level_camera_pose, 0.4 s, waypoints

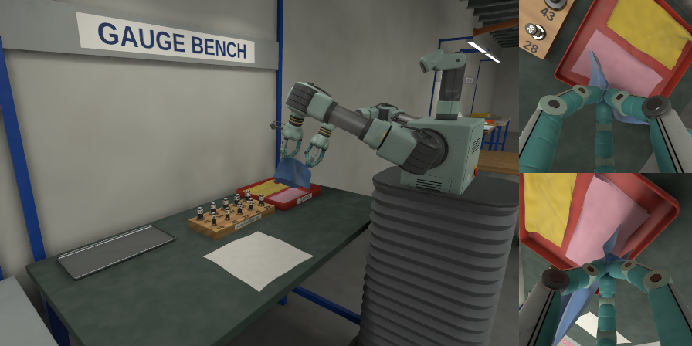R 244 348 1456, -41 91 -6, 69 27 -67, 4, tips 0 -8 147, 8 7 147, -9 7 147. L 116 278 1326, -22 95 24, -34 -31 89, 5, tips 0 7 146, 10 -7 147, -9 -7 147. Base. Camera 1372, 0 26 97, 100 0 0
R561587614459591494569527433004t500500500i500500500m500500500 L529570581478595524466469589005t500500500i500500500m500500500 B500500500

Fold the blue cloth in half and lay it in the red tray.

R568589606453585476570520431000t500506497i501497500m501497500 L539563578482596523490475596000t500495497i499502500m501502500
